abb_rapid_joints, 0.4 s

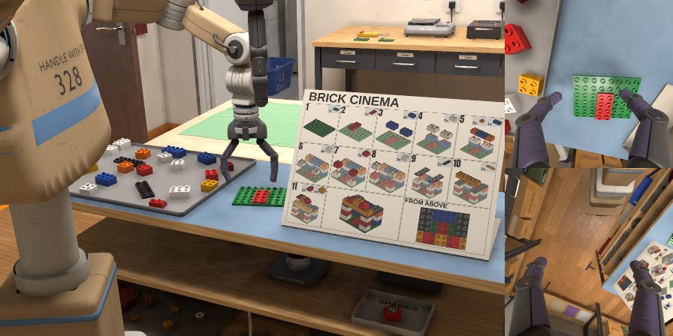R joints 137 14 -110 91 -84 44 71, 375 -163 410, 0 0 -100, 0 100 0, 126, tips 0 -74 146, 0 74 147. L joints 79 57 -107 89 -63 -6 -65, 357 425 45, 0 0 -100, 99 -12 0, 90, tips 0 56 146, 0 -51 147. Torso joints 636. Base. Camera 356 -963 594, 1 93 -36, 100 -3 -5
T_ROB_R: MoveAbsJ [136.6,13.9,-109.5,90.7,-83.9,44.5,71.3], vmax, fine, tool0;
T_ROB_R: g_MoveTo 126.1;
T_ROB_R: Set_thumb [0.0,-74.4,146.1];
T_ROB_R: Set_index [0.0,73.6,146.7];
T_ROB_L: MoveAbsJ [78.7,56.8,-107.3,89.5,-62.7,-6.1,-65.0], vmax, fine, tool0;
T_ROB_L: g_MoveTo 90.2;
T_ROB_L: Set_thumb [0.0,56.3,146.2];
T_ROB_L: Set_index [0.0,-50.5,146.8];
Set_torso [635.7];
Set_base [0.0,0.0,0.0];

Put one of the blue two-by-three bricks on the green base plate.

T_ROB_R: MoveAbsJ [136.6,13.9,-109.6,90.7,-83.8,44.5,71.3], vmax, fine, tool0;
T_ROB_L: MoveAbsJ [78.3,64.4,-106.5,90.5,-62.7,-5.7,-63.1], vmax, fine, tool0;
T_ROB_L: g_MoveTo 62.6;
T_ROB_L: Set_thumb [0.0,43.9,146.3];
T_ROB_L: Set_index [0.0,-32.5,146.8];
Set_base [0.2,-0.1,0.0];
